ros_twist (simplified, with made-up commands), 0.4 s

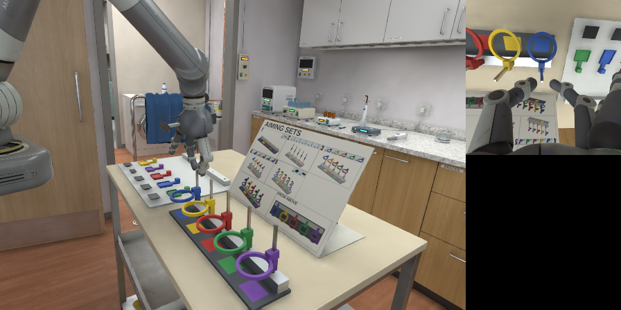R 488 -242 154, 10 2 -99, 25 97 5, 24, tips 0 -25 175, 30 125 157, 0 22 178, -30 125 157. Base. Camera -36 -833 431, 72 63 -29, 67 -74 5

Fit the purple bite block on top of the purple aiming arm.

twist: {linear: {x: 0.053, y: 0.157, z: 0.044}, angular: {x: 0.00, y: 0.00, z: 0.00}}
gripper: {position: 0.024}
thumb: {thumb_x: 0.000, thumb_y: 0.000, thumb_z: 0.000}
index: {index_x: 0.000, index_y: 0.000, index_z: 0.000}
middle: {middle_x: 0.000, middle_y: 0.000, middle_z: 0.000}
ring: {ring_x: 0.000, ring_y: 0.000, ring_z: 0.000}
cmd_vel: {linear: {x: 0.000, y: 0.000}, angular: {z: 0.000}}
